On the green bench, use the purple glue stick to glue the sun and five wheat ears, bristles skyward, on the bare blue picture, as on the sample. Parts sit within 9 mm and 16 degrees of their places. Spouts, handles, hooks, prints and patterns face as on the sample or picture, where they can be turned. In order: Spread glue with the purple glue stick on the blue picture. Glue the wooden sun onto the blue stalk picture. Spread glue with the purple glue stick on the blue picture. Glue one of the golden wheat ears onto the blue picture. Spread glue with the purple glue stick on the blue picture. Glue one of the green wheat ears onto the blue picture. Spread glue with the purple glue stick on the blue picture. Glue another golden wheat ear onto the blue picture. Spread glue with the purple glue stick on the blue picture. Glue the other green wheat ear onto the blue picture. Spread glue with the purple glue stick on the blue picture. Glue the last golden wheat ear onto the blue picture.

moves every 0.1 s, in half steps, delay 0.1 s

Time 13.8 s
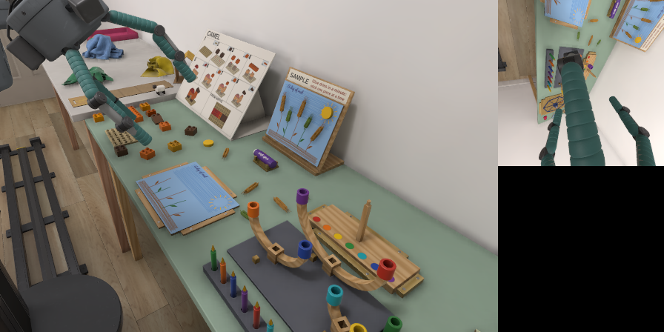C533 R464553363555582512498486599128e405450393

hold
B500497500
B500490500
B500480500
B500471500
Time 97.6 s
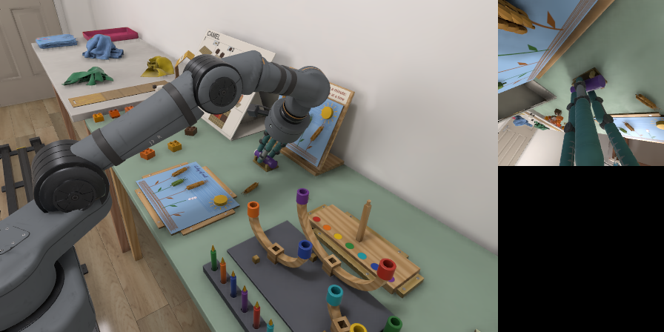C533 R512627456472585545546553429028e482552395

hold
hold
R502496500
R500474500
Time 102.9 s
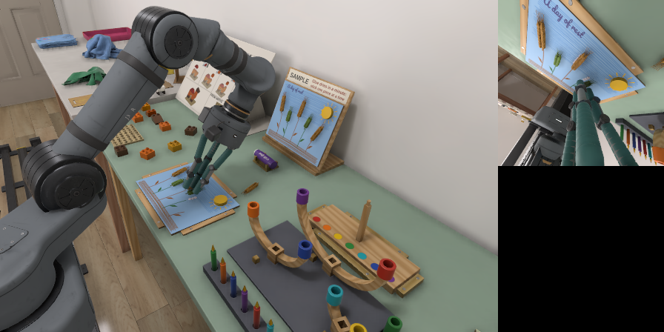C533 R465624414449583477576556533016e463533398

hold
hold
hold
hold
R502510498
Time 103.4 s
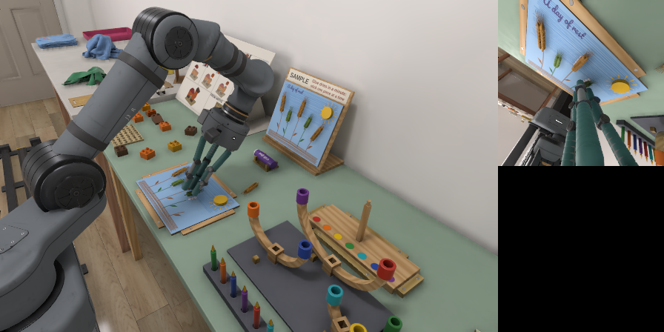C533 R465625414449583477576556533016e463533399

R502520498500498500500
R500520498
R500514500
R500508500
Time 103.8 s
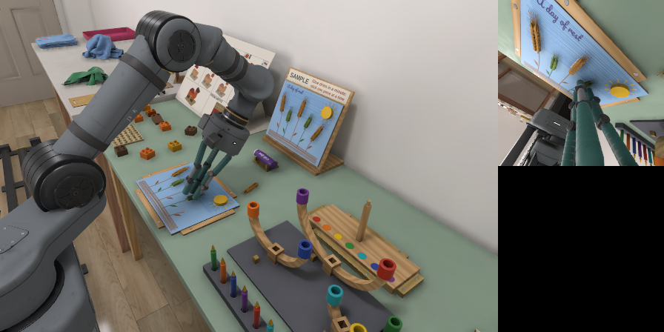C533 R465628414449583476576556534016e464535399

hold
hold
R500506500
R500504500502500500509
R500502500
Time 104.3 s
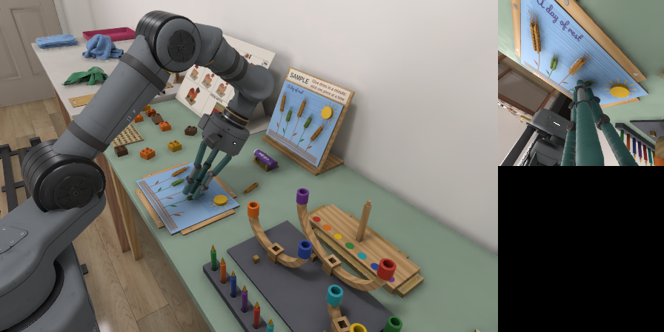C533 R465628414449583477576556534017e464535399

R500500500500500500500
hold
R502496502
R511474506
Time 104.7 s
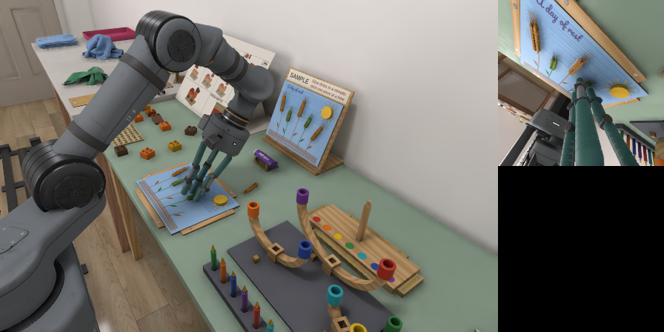C533 R465628414449583477575556534025e464535399

R525450516500504498517
R552454541501520494500
R576472567500542488500
R581486574499564486500
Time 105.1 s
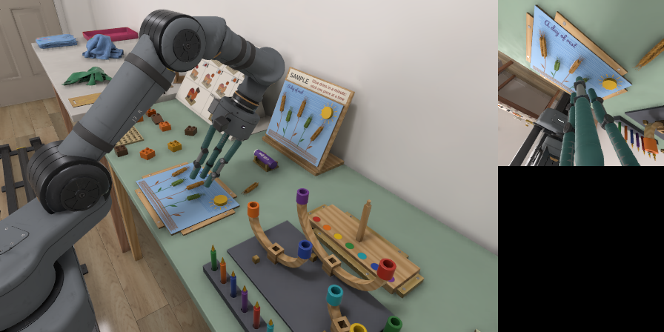C533 R473619420450585482581553526034e466534398

R576492571501580486500
R574494568504586487500
R574496570507588493500e509518484
R574498570508590499500
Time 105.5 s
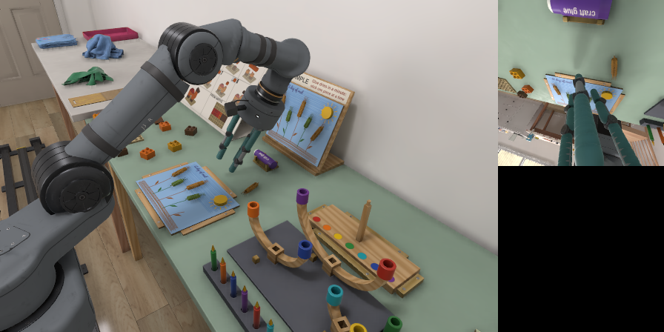C533 R490618436457590510586545475042e473539396

R574500570509588504500
R574504568510576508500
R571510562510562508500
R553510547509538504500
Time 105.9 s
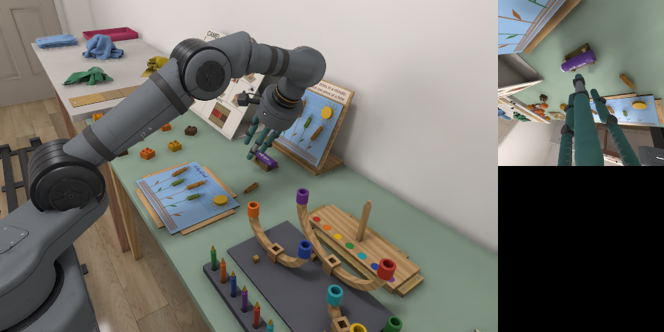C533 R506618450468587538555550433042e477545394

R534508530506518501500
R517504517
hold
hold
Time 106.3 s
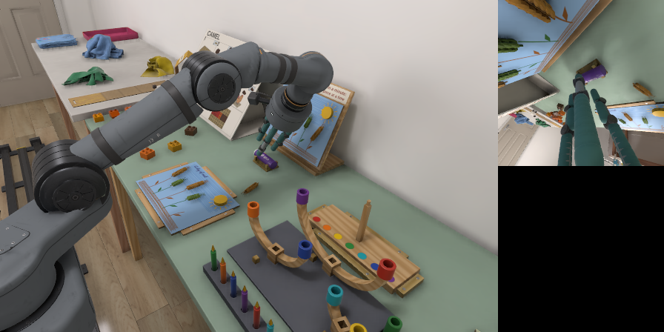C533 R512620456471585544546553428042e481551395

hold
R500522500500502500500
R500542500500502500493
R500542502
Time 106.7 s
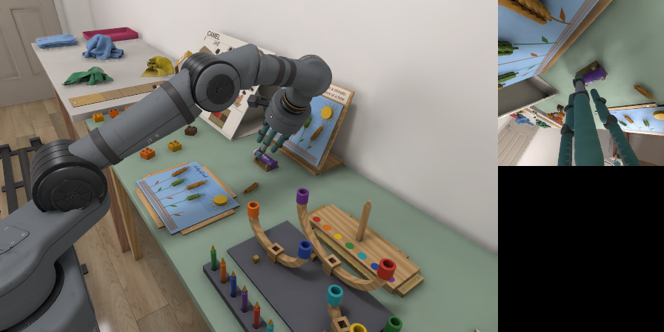C533 R512623456472585545545553428042e481551395

R500528502
R502514498
hold
hold
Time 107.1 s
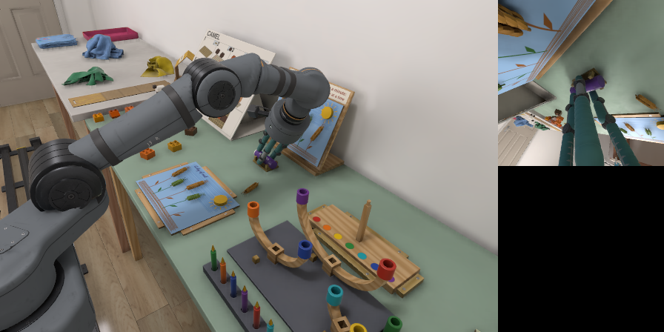C533 R512628456472585545545553428035e481554396

hold
R500500502500500500487
hold
hold
hold
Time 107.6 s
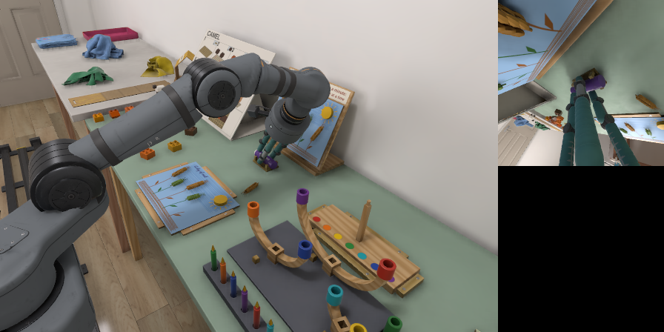C533 R512628456472585545545553428030e481554396

hold
R500502498498500500491
R500498498
R500474498
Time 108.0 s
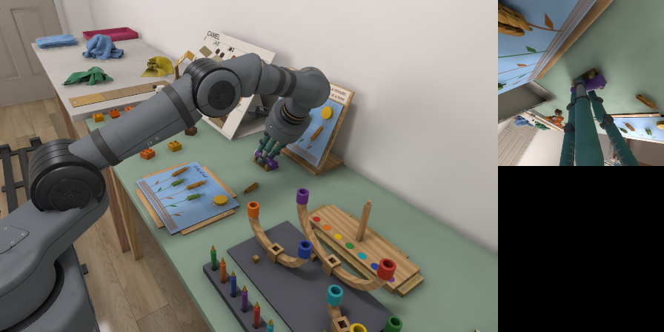C533 R512628456472585545545553428028e482554396

R492448491500500498500
R467450455492498487500e436434485
R440468420481494475500e391414482
R426478410469490463500e357412486
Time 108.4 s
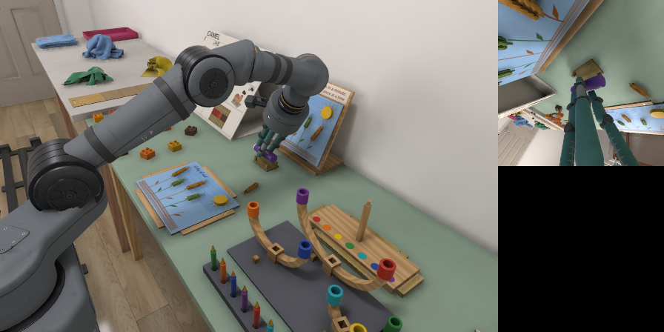C533 R510620452475587543547549427028e475546393

R427484414457486455500e347420496
R428486420450486452500
R428486422448486453500
R429486424447484455500
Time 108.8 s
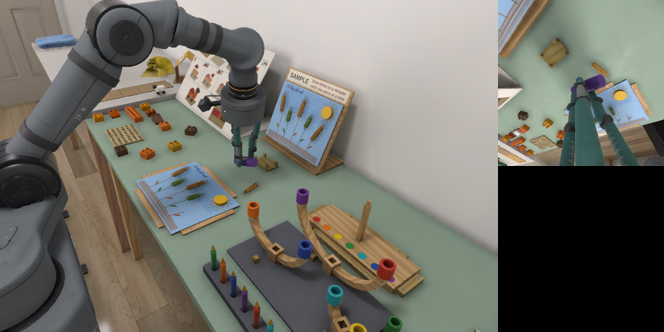C533 R494616433503599517564511424028e442528390

R430490428445486455500
R430496430445488457500
R428502432446488459500
R433512433451490468500
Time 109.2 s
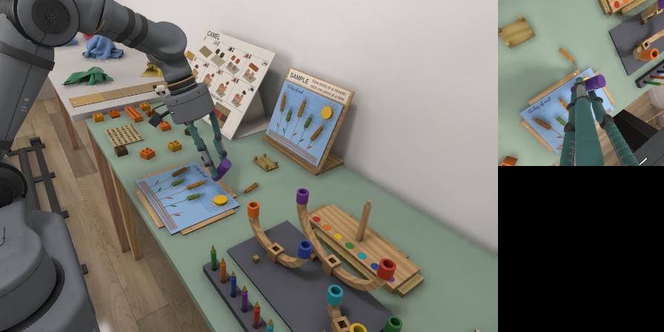C533 R476614415539589478566456440028e410522390

R442522438463494476500e455508521
R458522451479498486500e476500515
R476516468491500496500e493492505
R489508484
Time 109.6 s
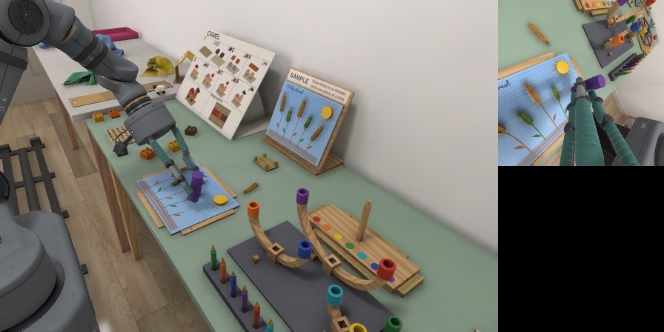C533 R465617403554575461560434455028e403522393

hold
R498502500498500500500
hold
R500500500
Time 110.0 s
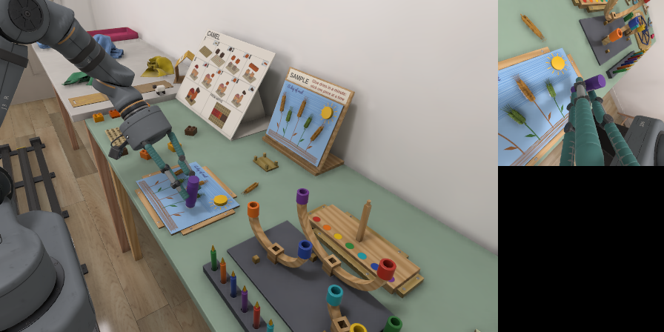C533 R464618402553575461560434456028e404522393

R500500500
R498512502
R499522504
R507518507
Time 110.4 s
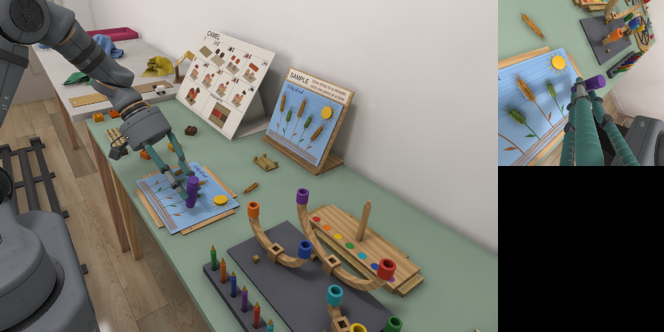C533 R464619402553575460560433456028e404523394

R515510505
R523506506
R530504507
R532504508
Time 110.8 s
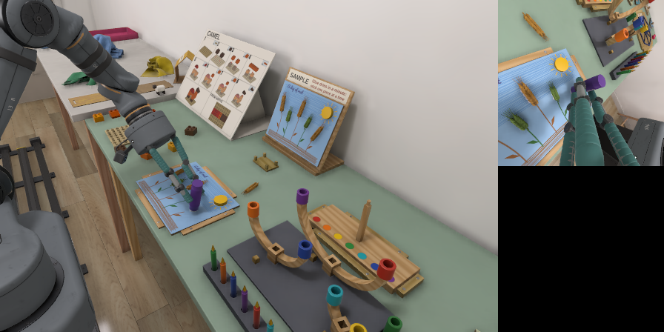C533 R467622403553575460560433456028e406524396

R530504507
hold
R508504501502498500504
hold
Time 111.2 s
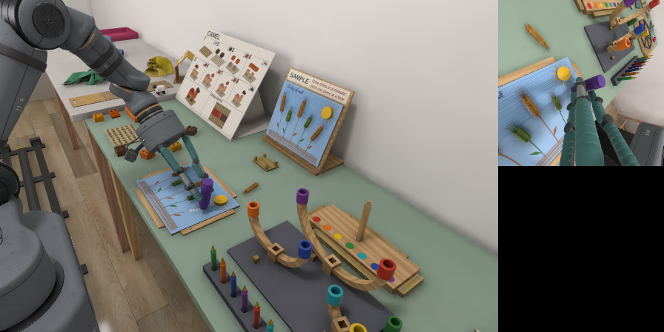C533 R471622404553575460560433456028e410525397

R504504501
hold
hold
R507478507
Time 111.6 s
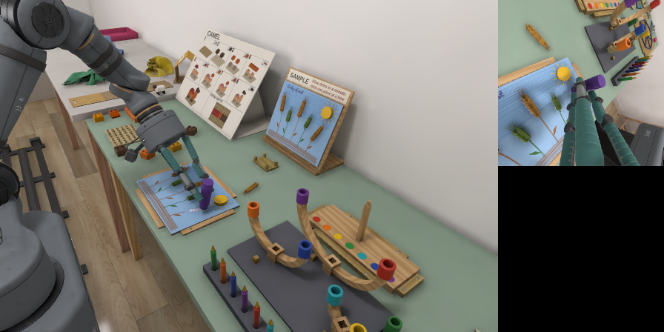C533 R472622404553575460561434456028e410525397

R513456518504500501500
R531458545514504510500
R552474570528506519500
R561490574540508529500
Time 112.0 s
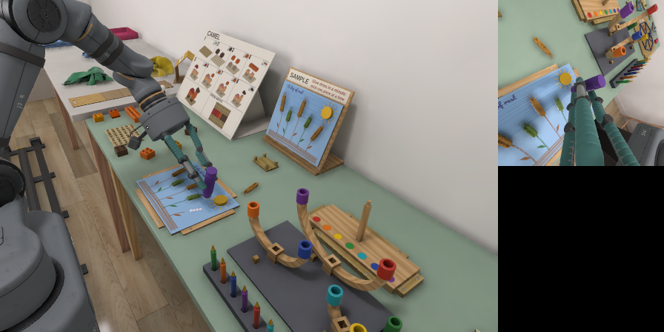C533 R475615409551578464562438452028e411522395

R561496566549510534500
R558500562552512537500
R559502564552512541500
R559506566550512541500
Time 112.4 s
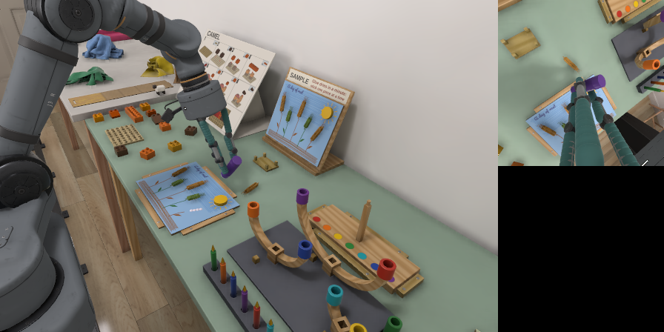C533 R489614426523597493568478430028e434522393

R558508569549514544500e619536492
R554510571547514546500
R554510573545514547500
R555508579541512543500
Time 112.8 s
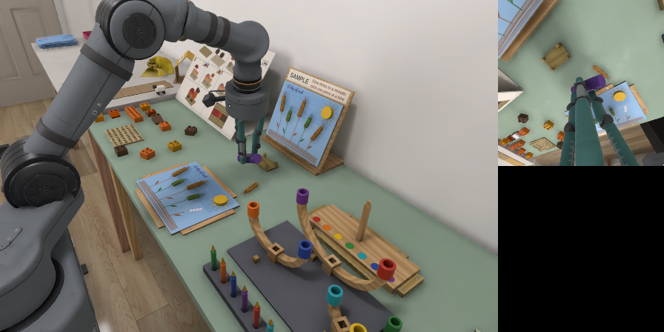C533 R501616440491596525559525423028e462532392

R554508582533510537500
R538518564522506522500
R522528541512504510500
R508534521
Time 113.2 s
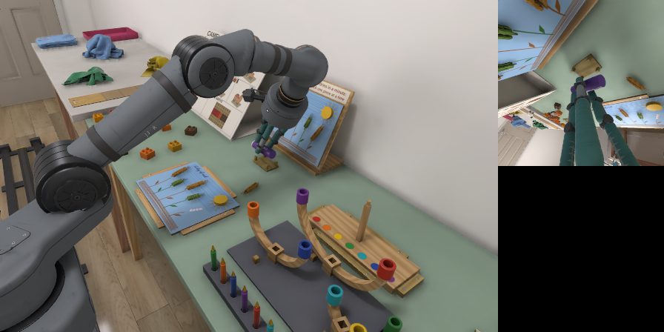C533 R511618454472586543546551427028e480545394

R503540507
R500536502
R500524500
R500512500
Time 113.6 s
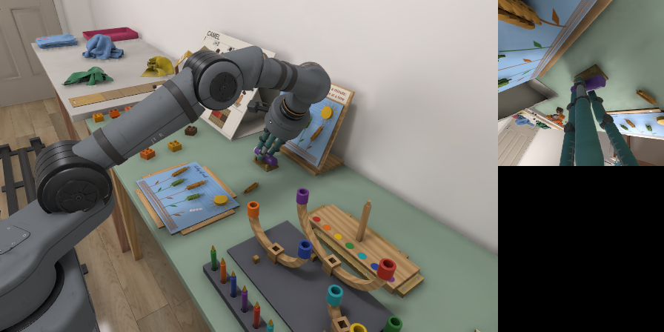C533 R512626457472585545545553428028e482550395

R500504500
hold
hold
R500500500500500500510
hold
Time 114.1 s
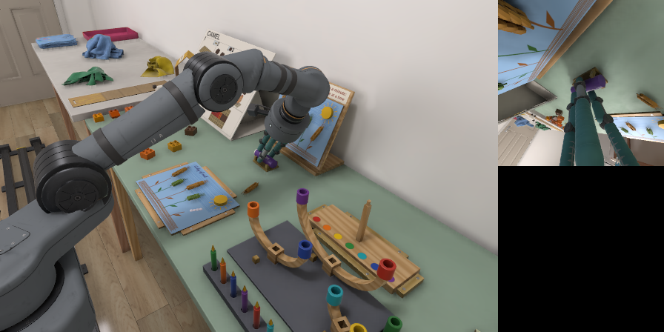C533 R512627457472585545545553428028e482551395

hold
hold
R500488500
R500464500
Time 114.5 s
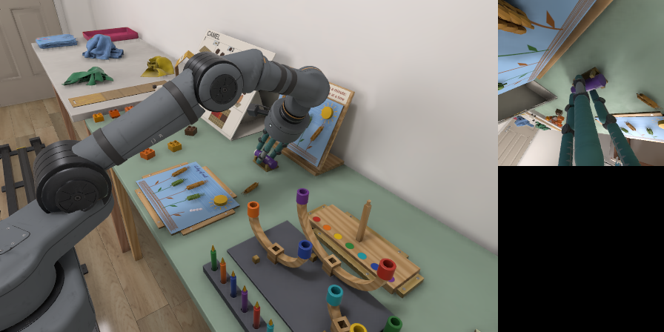C533 R512627457472585545545553428038e482551395

R495450485498506498489
R486450458494520499500
R477466441488540500500
R474490438484560499500e397434472
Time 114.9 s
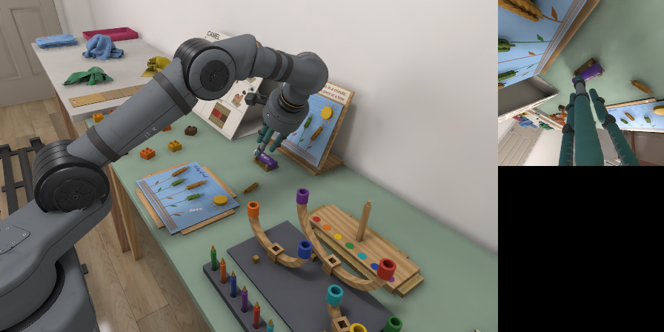C533 R510617451478586545537551422029e472538390

R475508440486574499500e387448474
R475512440487578498500
R476512437491578498500
R477514439497580496500
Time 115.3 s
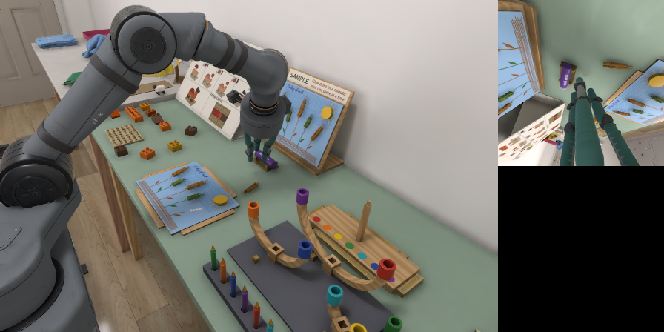C533 R504618437503590543489543410027e448527384

R478518445501574496500
R480520449503562495500
R486520456504546497500
R489516465502524500500
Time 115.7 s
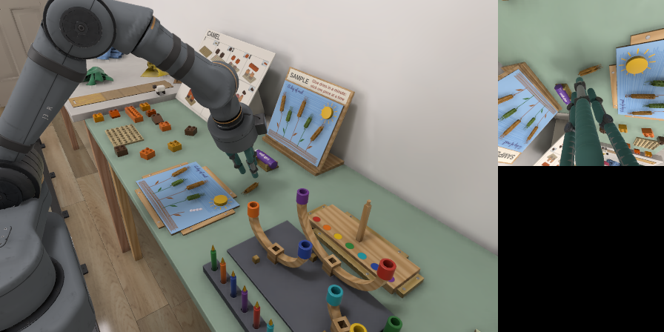C533 R500621427526589538451546426027e435523380

R494512479500510500500
R498506490
R498504498
hold
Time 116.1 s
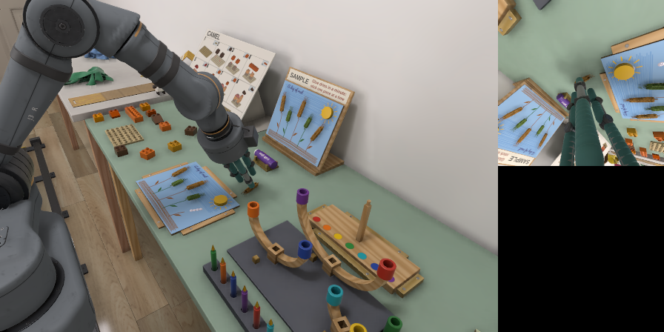C533 R499624422531588536443547433027e432522378

hold
R508514511500502500500
R516528521500504500500
R516530519
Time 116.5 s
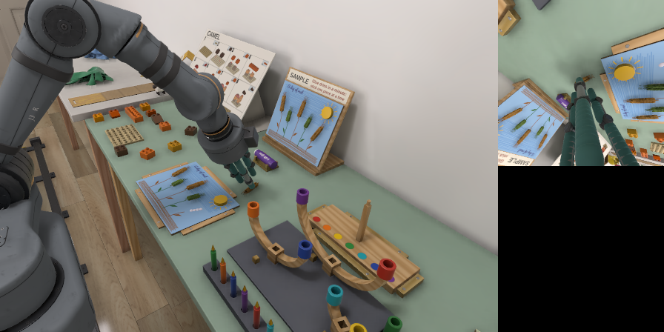C533 R500626423531588536442547433027e435524380

R510520512
R505508505
hold
R500500500
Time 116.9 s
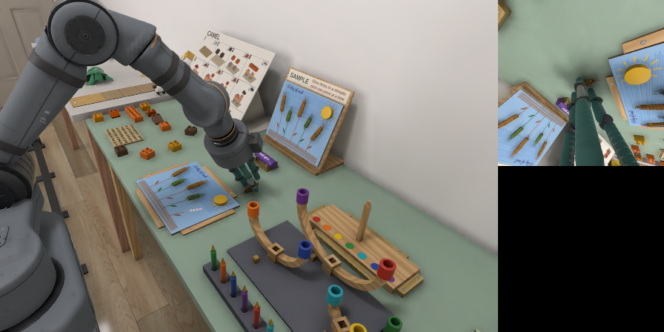C533 R502630425531588535442547433027e437526381

hold
R500500500500500500487
R500500500
hold
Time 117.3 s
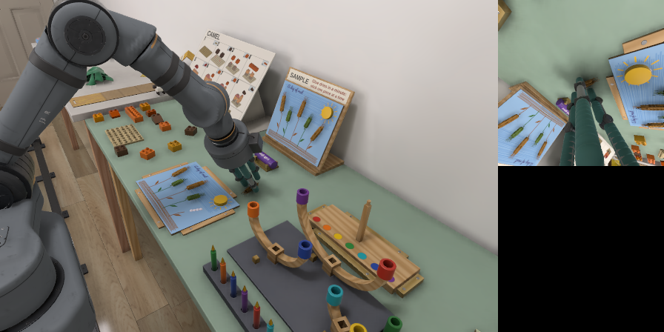C533 R502630425531588535442547434027e437526381

hold
hold
hold
R500496500
